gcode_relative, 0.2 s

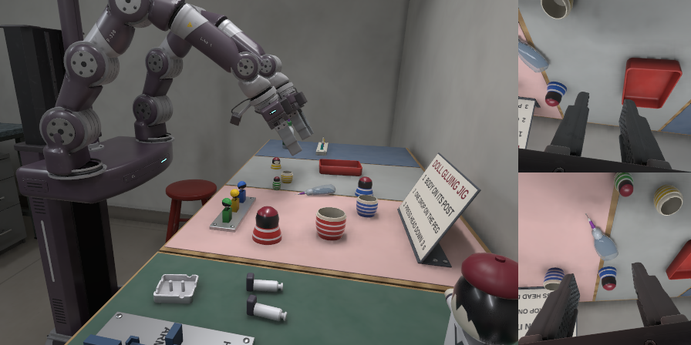R 569 -37 131, 51 15 -84, -28 96 0, 57. L 589 132 133, 54 -7 -84, 11 99 -1, 34. Base. Camera 670 -876 324, -21 93 -30, 98 22 1

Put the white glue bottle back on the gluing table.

M2
